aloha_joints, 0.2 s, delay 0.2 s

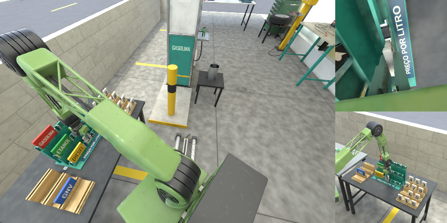R joints -11 58 110 2 12 -110, 799 151 74, 0 1 -100, -87 -49 -1, 12. Torso joints 815. Base. Camera -8 136 966, 44 -50 -75, -75 -66 0
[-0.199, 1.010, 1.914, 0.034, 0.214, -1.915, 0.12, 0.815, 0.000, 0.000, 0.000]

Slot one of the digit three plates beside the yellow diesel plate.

[-0.199, 1.011, 1.914, 0.034, 0.214, -1.915, 0.34, 0.815, 0.000, 0.000, 0.000]
